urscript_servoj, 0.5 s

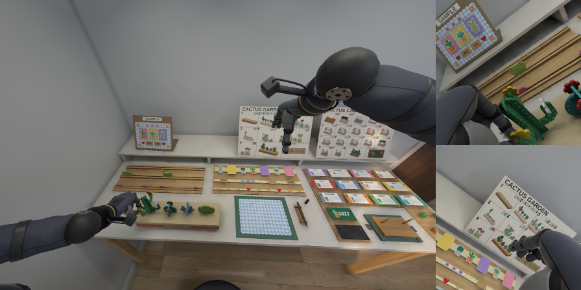R joints 100 46 -71 120 -107 98 -110, 487 -149 467, 0 0 -100, 100 0 0, 96, tips 15 -12 123, 21 106 124, 4 106 125, -13 107 122, -28 104 102. L joints 54 92 -98 136 4 -46 93, 371 347 153, 11 -3 -99, -99 -11 -10, 0, tips 15 -41 124, 16 -55 125, 7 -45 64, -10 -41 57, -22 -41 52. Torso joints 809. Base. Head 5 41. Camera 134 7 728, 75 6 -66, 8 -100 0
servoj([1.7449, 0.7965, -1.2384, 2.1023, -1.8596, 1.7180, -1.9119]) # right
rq_move(0) # right
set_thumb([0.015, -0.012, 0.123]) # right
set_index([0.021, 0.106, 0.124]) # right
set_middle([0.004, 0.106, 0.125]) # right
set_ring([-0.013, 0.107, 0.122]) # right
set_little([-0.028, 0.104, 0.102]) # right
servoj([0.9403, 1.6029, -1.7172, 2.3672, 0.0628, -0.8094, 1.6235]) # left
rq_move(255) # left
set_thumb([0.015, -0.041, 0.124]) # left
set_index([0.016, -0.055, 0.125]) # left
set_middle([0.007, -0.045, 0.064]) # left
set_ring([-0.010, -0.041, 0.057]) # left
set_little([-0.022, -0.041, 0.052]) # left
set_torso([0.809])
set_base([0.000, 0.000, 0.0000])
set_head([0.0796, 0.7192])

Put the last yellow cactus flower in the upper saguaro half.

servoj([0.9332, 1.5943, -1.7226, 2.3579, 0.0452, -0.8084, 1.6377]) # left
set_thumb([0.015, -0.044, 0.123]) # left
set_index([0.016, -0.052, 0.124]) # left
set_little([-0.021, -0.040, 0.052]) # left
set_base([0.000, 0.000, -0.0005])
set_head([0.0818, 0.7213])
